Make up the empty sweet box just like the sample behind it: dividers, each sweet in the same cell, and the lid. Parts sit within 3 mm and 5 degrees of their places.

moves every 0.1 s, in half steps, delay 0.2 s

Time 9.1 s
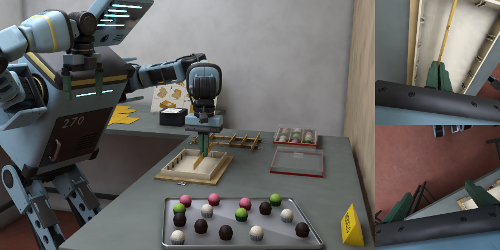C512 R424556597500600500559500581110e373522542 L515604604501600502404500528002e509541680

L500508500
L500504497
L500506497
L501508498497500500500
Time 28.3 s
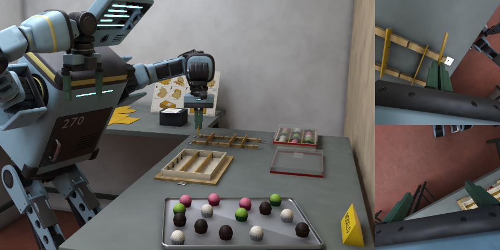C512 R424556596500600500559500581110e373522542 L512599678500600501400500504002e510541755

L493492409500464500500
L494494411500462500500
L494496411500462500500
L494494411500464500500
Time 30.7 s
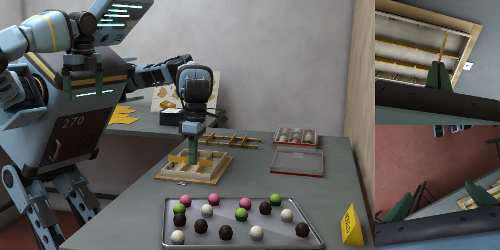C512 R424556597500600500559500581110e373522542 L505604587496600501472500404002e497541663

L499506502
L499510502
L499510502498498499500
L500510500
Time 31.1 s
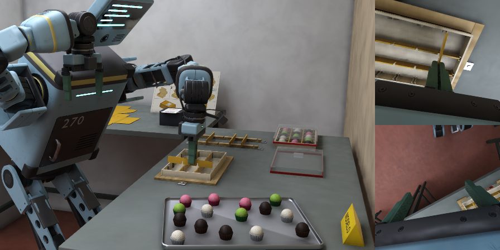C512 R424556597500600500559500581110e373522542 L505605588496600501472500404002e498542663

L503504500500500500500
L504504498501500498500
L501506498500500497500
L500510500498500496500
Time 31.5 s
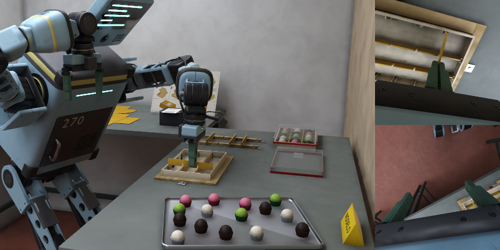C512 R424556597500600500559500581110e373522542 L506607588496600501472500404002e498542664

L499510502498500496500
L499510502500500497500
L498512499500500497500
L500512500
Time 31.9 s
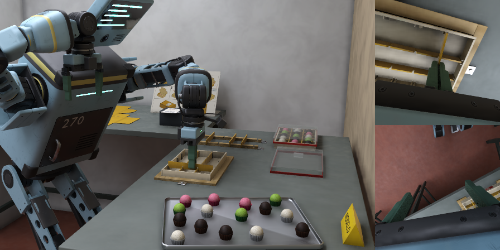C512 R424556597500600500559500581110e373522542 L505609588499600500472499404002e498542664

L500512500
L500512500
L500510500
hold
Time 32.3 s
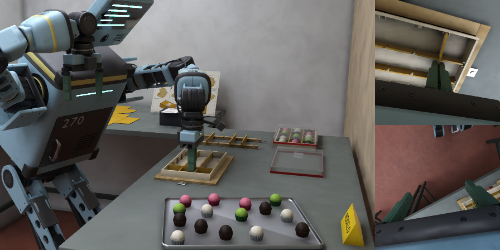C512 R424556597500600500559500581110e373522542 L505611588500600500472500404002e499543664

hold
L500504500500500500512
hold
hold
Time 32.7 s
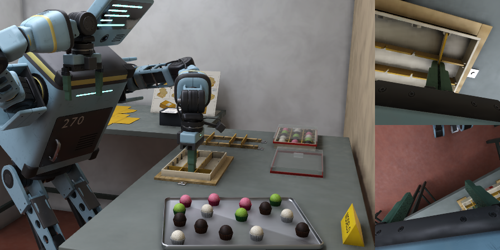C512 R424556597500600500559500581110e373522542 L505612588500600500472500404003e499544664

L500498500
hold
hold
L500498500
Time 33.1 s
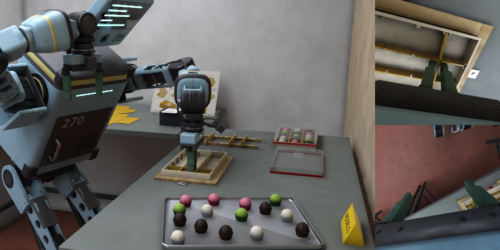C512 R424556597500600500559500581110e373522542 L505612588500600500472500404014e499544664

L500488500
L500474500
L501456506500506500500
L503446517500512500508e505460518
L507452542500522500500e522458542
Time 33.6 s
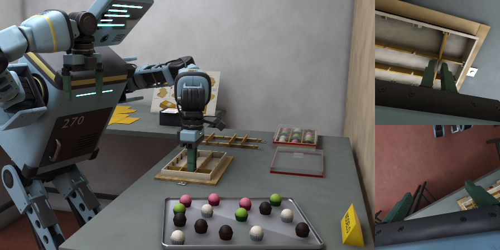C512 R424556597500600500559500581110e373522542 L505610588500600500472499404014e499543664

L513464568500532500500
L516478582500536500500
L515484586500538500500
L513488585502538501500
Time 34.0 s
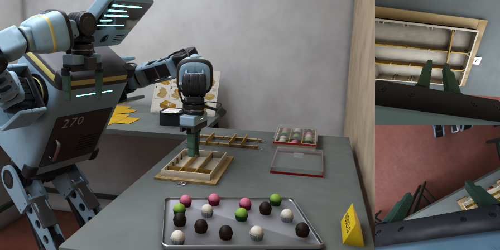C512 R424556596500600500559500581110e373522542 L507600596500600500457500410022e503535673

L513490585502536501500
L515494586502536501500
L517496588500538500500
L515498586500538500500e517498583
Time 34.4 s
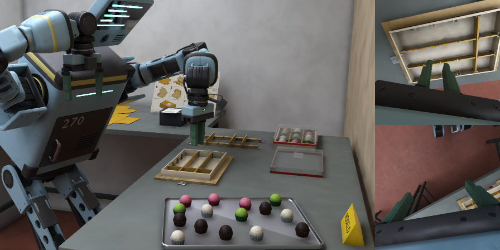C512 R424556597500600500559500581110e373522542 L510597615500600500434500425022e512531692

L515498586502536501500e512498584
L515498586502536501500e509504582
L515500586502538501500e505508587
L515502586501538498500
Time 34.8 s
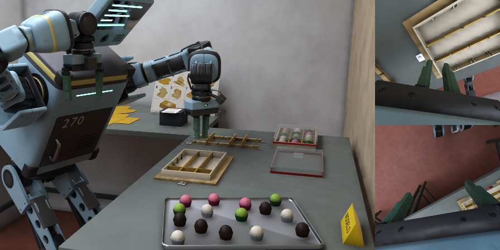C512 R424556597500600500559500581110e373522542 L514596634500600499415500447022e516531711

L515504586501536498500
L515506586502536501500
L515506586502536501500
L515508586500538500500
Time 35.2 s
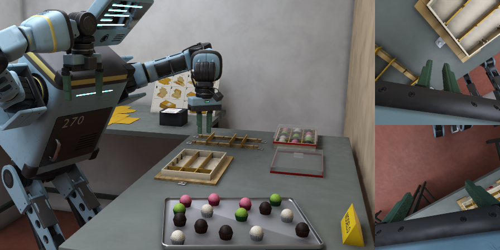C512 R424556597500600500559500581110e373522542 L517596653500600500404500472022e516533730

L515510586500538500500e477522582
L515514584502536501500
L514516581502536501500
L512520567500530500500
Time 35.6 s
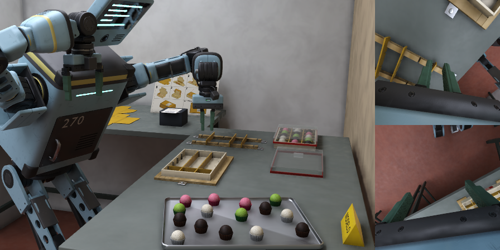C512 R424556597500600500559500581110e373522542 L520598672500600500400500500022e512539749

L509524550500524500500
L505524531503518500500
L502520514503510500500
L500512503500504500500
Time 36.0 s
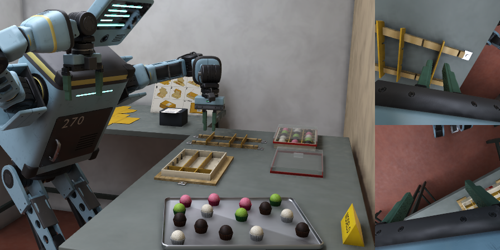C512 R424556597500600500559500581110e373522542 L523602687500600499403500523022e507546762

hold
L500500500
hold
L500500500
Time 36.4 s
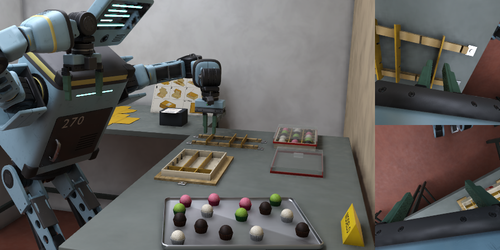C512 R424556597500600500559500581110e373522542 L523605688500600500404500528022e506547764

L502502504
L503508510
L502516511
L500522510
L501524506
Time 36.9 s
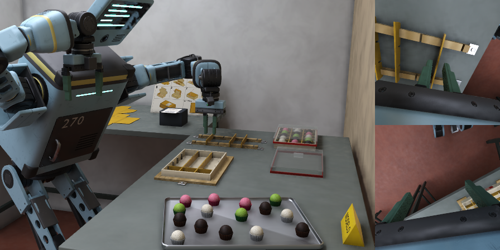C512 R424556597500600500559500581110e373522542 L524606690500600500404500528022e506548765

L502520501
L500514500
L500508500
L500504500
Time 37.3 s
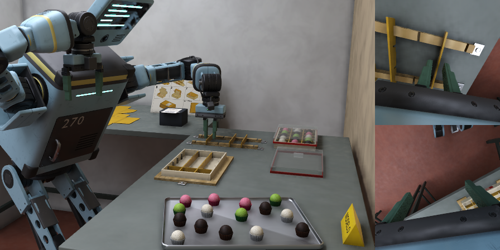C512 R424556597500600500559500581110e373522542 L524611691500600500404500528022e505549765

hold
hold
L500500500500500500493
hold
L500500500500500500494
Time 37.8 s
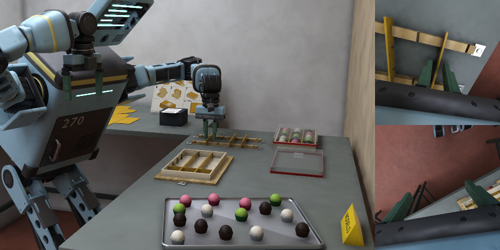C512 R424556597500600500559500581110e373522542 L524612691500600500404500528022e506550765

hold
L500500500500500500497
hold
L500500500500500500497
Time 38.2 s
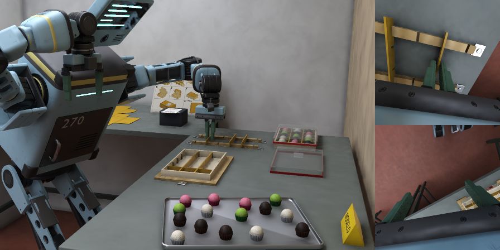C512 R424556597500600500559500581110e373522542 L524612691500600500404500528009e506550765

hold
hold
L500488500500500500504
L500474500
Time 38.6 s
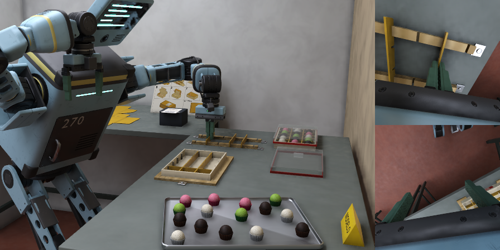C512 R424556597500600500559500581110e373522542 L524612691500600500404500528002e506550765

L499458492500506500500e501480496
L497452480500514500500
L491458457502524501500
L488470438502532501500
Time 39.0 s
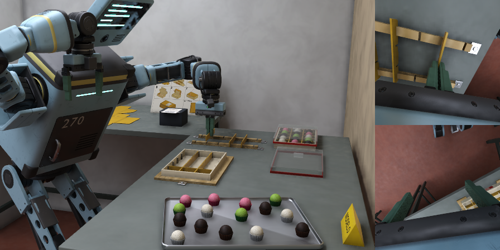C512 R424556597500600500559500581110e373522542 L524607690500600500404500530002e505548765

L486478426501536498500
L485484424500538500500
L484488422500538500500e525474427
L485490421500538500500e520472426
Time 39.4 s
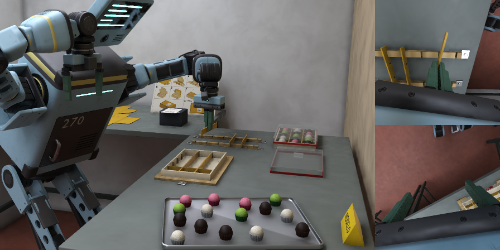C512 R424556597500600500559500581110e373522542 L521599678500600501413500550002e511542754

L486492422501536498500
L485494424500536500500
L485494424498538499500
L486496422498538499500
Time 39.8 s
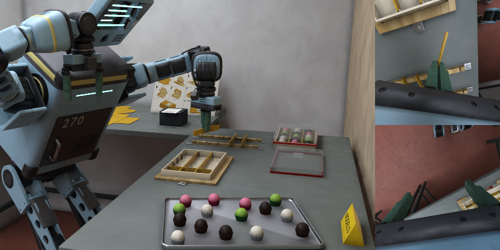C512 R424556597500600500559500581110e373522542 L518597661501600502431499572002e516536737

L485498421500536500500
L485498421500536500500e499490421
L485500424500538497500
L485500424500538497500
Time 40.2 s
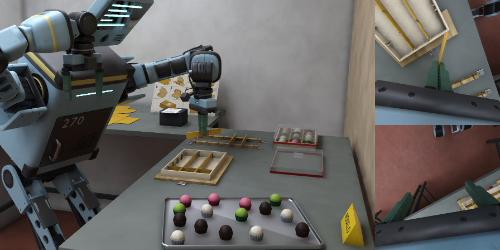C512 R424556597500600500559500581110e373522542 L515596644501600501454500589002e517535720

L485502424500536500500
L485502421500536500500
L485506421498538499500
L484508422498538499500
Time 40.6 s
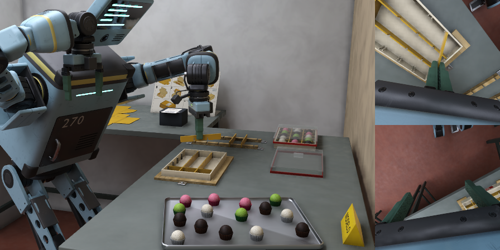C512 R424556597500600500559500581110e373522542 L511596627503600501480500598002e516535704

L486512426498536499500
L487514428500534497500
L489520439500530497500e476512444
L491524454498526499500e481510457
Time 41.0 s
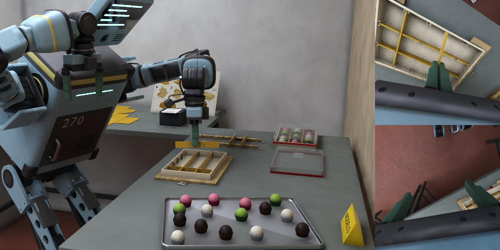C512 R424556597500600500559500581110e373522542 L508598610503600500509500600002e512538687

L496522475500516500500e491514479
L499520492500506500500e497510493
L500514500e502508501
Le502504501
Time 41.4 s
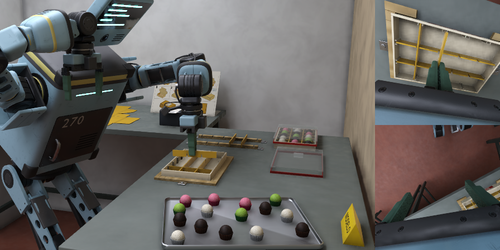C512 R424556597500600500559500581110e373522542 L506602600504600499527500596002e508541677

L500500500500500500500
hold
hold
L502502501
L502506501
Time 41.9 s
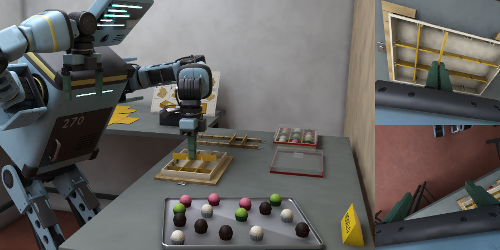C512 R424556597500600500559500581110e373522542 L506604600504600499528500596002e508542677

L502508501
L500510500
L498508499
L497506500
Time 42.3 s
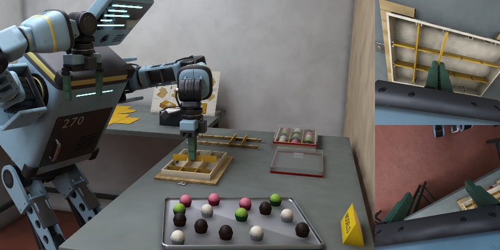C512 R424556597500600500559500581110e373522542 L506606600504600499528500596002e508543677

L497504500499502502500
L499506502499502504500
L500508500501500506500
L501512498
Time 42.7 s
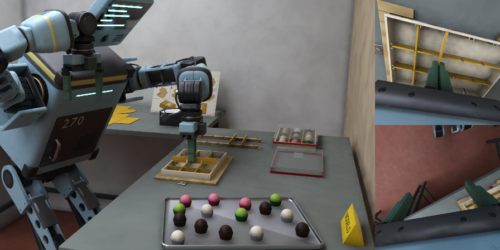C512 R424556597500600500559500581110e373522542 L506607600503600499529500596002e508543678

L501512498500500503500
L502512501
L502510501
L500512500
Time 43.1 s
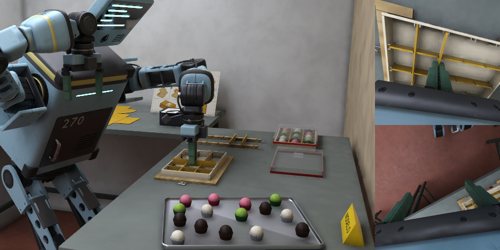C512 R424556597500600500559500581110e373522542 L506609600500600499528501596002e509545677

L500512500
L500510500
L500506500
hold
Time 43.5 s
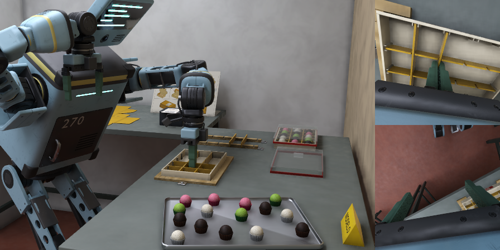C512 R424556597500600500559500581110e373522542 L506612600500600499528501596002e509547677

hold
L500502500502500501512
hold
L500502500500500500500
hold
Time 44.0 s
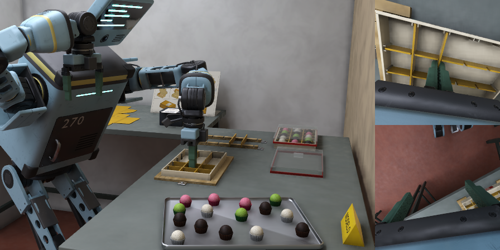C512 R424556597500600500559500581110e373522542 L506612600500600500528500596010e509547677

L500500500
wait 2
L500498500
L500488500
L500474500
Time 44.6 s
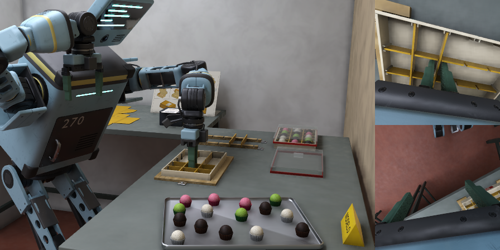C512 R424556597500600500559500581110e373522542 L506612600500600499528501596014e509547677

L501458506500494500500
L505446513500488500508
L517452534500478500500
L527466556500468500500e521472554
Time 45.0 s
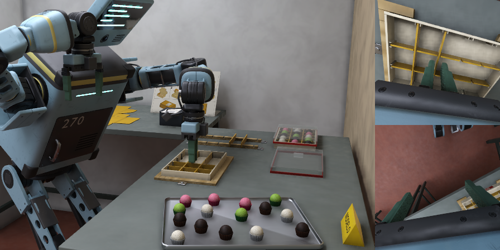C512 R424556596500600500559500581110e373522542 L506606601500600500525500597014e509545678

L532478569500464500500e524476563
L534484570500462500500e522482569
L533492572502462501500e521492568
L534492570502462501500e516490568
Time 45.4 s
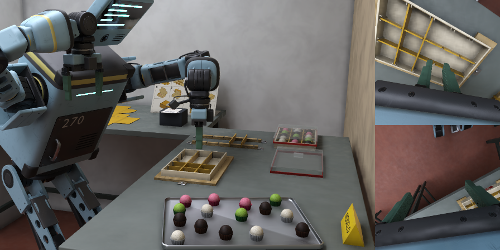C512 R424556597500600500559500581110e373522542 L512599613500600499502501600022e513539689

L534492570500464500500
L534494570500464500500
L533498572502462501500
L533500572502462501500
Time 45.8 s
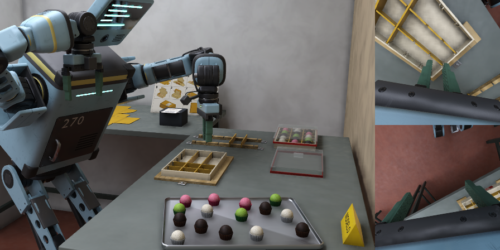C512 R424556597500600500559500581110e373522542 L519597628500600499474501597022e516536704

L534498570500464500500
L534498570500464500500
L533502572500464500500e496498565
L533504572500464500500
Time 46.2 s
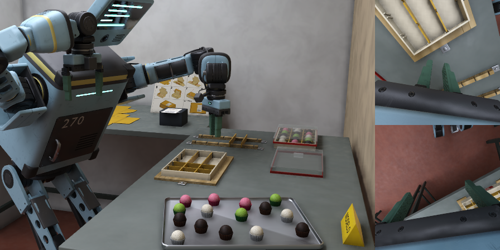C512 R424556597500600500559500581110e373522542 L527596644500600499448501585022e518537719

L532504569500462500500
L534506570503462500500
L534508570503464500500
L532510569500464500500
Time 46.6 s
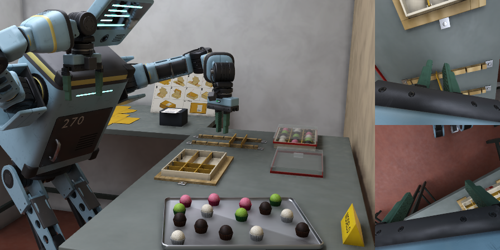C512 R424556597500600500559500581110e373522542 L534597659500600499426500567022e517538733

L532514569500464500500
L532516566500464500500e485512548
L527520556500468500500e487510540
L520520541500476500500e492512526
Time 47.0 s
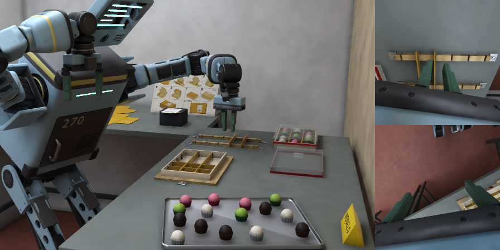C512 R424556597500600500559500581110e373522542 L541600674500600500410500545022e514541746

L512522525502484501500e495508514
L505518511500490500500
L502510501
L500504500
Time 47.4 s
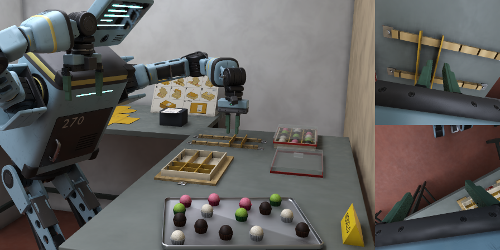C512 R424556597500600500559500581110e373522542 L545604682500600500404500529022e512544752

hold
hold
L499504504
L501508508
L502516511503500500500
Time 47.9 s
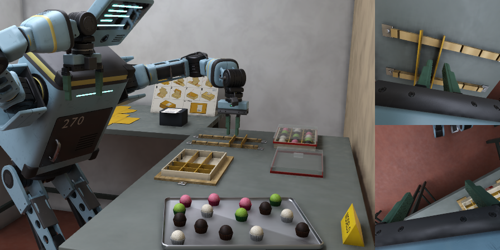C512 R424556597500600500559500581110e373522542 L545605682500600500404500528022e512544752

L501524508
L502524504
L502520501
L500514500
